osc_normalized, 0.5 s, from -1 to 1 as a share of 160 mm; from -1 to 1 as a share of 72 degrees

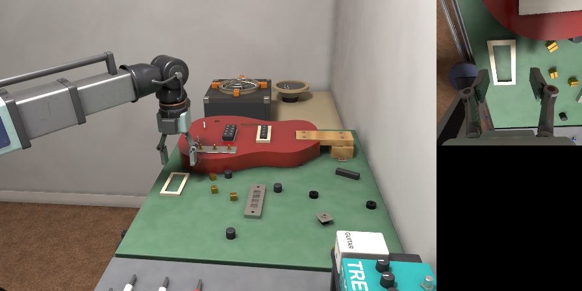R 514 -451 70, 0 0 -100, -2 -100 0, 62. Base. Camera -322 -708 526, 88 16 -44, 16 -99 -5

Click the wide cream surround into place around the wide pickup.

[-0.024, 0.023, -0.109, 0.000, 0.000, 0.000, -0.30, 0.000, 0.000, 0.000]
